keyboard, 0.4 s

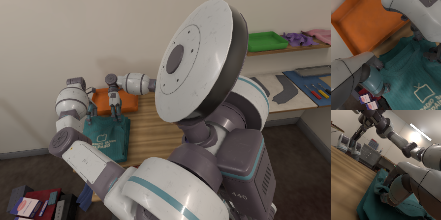R -350 791 741, 5 89 -45, 10 -46 -88, 23, tips 21 36 153, 30 79 155, 6 79 154. L -523 790 712, 1 69 -73, 2 -73 -68, 23, tips 21 -36 153, 30 -79 155, 6 -79 154. Base. Camera 1660, -5 71 71, 100 6 0

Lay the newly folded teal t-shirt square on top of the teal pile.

R> a2 r3 w17 i1 x1 L> a2 r2 w17
